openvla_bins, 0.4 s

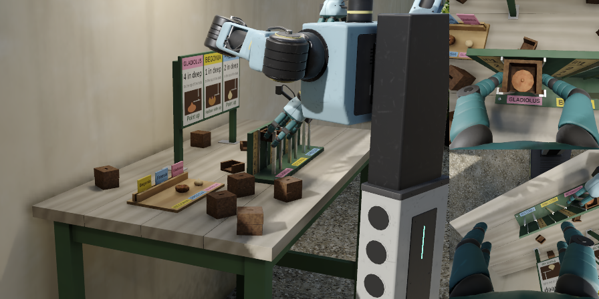R 338 -333 1920, 0 97 23, -75 15 -64, 112, tips 19 -66 131, 19 66 131, -19 66 131, -19 -66 131. L 150 -36 1768, -56 74 37, 38 -17 91, 51, tips 17 31 129, 19 -36 131, -19 -74 125, -19 75 125. Base. Camera 498, 0 -97 -24

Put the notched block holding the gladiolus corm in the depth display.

128 128 128 128 128 128 255 128 128 128 128 128 128 128 128 128 128 128 128 127 155 135 128 128 128 83 128 128 128 128 128 128 128 128 128 128 128 128 128 128 128
